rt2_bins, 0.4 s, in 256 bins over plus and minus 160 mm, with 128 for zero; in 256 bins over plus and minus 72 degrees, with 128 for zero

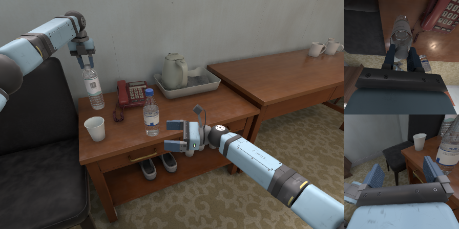R 589 226 683, -33 94 0, 94 33 0, 94. L 743 685 818, 0 0 -100, 63 -77 0, 30. Camera 149 33 1115, 75 31 -58, 38 -93 0

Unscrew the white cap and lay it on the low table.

0 128 128 128 128 128 128 1 111 92 154 128 128 127 195
